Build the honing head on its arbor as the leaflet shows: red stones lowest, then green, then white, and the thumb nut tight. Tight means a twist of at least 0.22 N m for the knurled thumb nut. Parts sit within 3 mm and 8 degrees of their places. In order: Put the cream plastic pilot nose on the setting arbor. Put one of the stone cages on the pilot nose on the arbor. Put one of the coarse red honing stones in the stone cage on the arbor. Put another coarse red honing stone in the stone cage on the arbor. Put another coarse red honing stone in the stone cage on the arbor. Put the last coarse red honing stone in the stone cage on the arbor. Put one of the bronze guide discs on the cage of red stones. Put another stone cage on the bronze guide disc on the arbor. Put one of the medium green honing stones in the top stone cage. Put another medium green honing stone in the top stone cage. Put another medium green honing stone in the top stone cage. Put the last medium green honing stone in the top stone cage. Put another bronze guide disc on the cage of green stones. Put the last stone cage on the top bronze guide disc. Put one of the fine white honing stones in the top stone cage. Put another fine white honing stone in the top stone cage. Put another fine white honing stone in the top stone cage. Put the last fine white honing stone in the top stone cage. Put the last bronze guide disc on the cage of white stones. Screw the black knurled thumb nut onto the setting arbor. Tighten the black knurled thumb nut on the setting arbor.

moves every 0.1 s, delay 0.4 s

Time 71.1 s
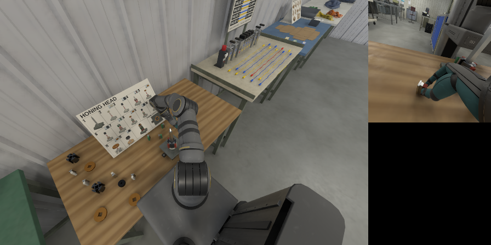C553 R493683382544588518538500408001t513528604i514546605m505537557e502603345

R498473470502542500500m500501498
R498475469502546499500
R498476469502549499500
R498477470501550499500
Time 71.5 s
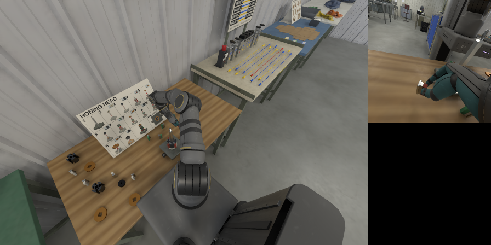C553 R492673378545588514529501404001t513528604i514546605m505537555e506596344

R499480474501550499500
R499483479500550498500
R500489486500550498500
R501493492500550498500
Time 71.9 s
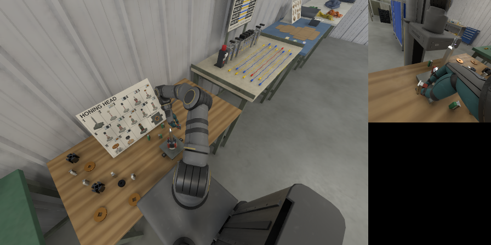C553 R492664367548588493478504403002t513528604i514546605m505538553e515589341

R502496497500550498500e529483476
R502497499500550498500e527482474
R502498499500549498500
R503498498499549498500
